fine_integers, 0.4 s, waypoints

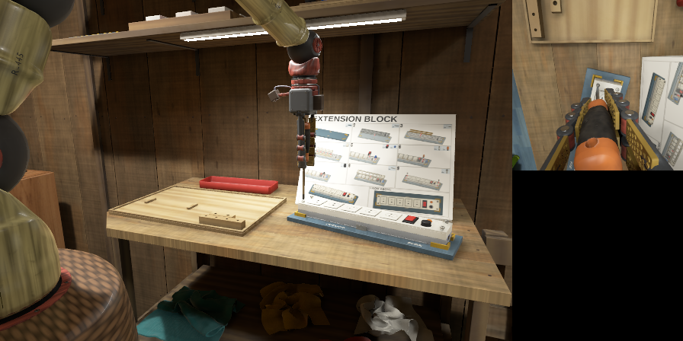R 698 -51 964, 0 -1 -100, 96 29 0, 27. Base. Camera -48 -530 1130, 74 64 -21, 65 -76 -2
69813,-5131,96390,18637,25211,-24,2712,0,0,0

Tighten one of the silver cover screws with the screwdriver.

69944,-4949,96371,5274,30920,-4,0,2,-5,0
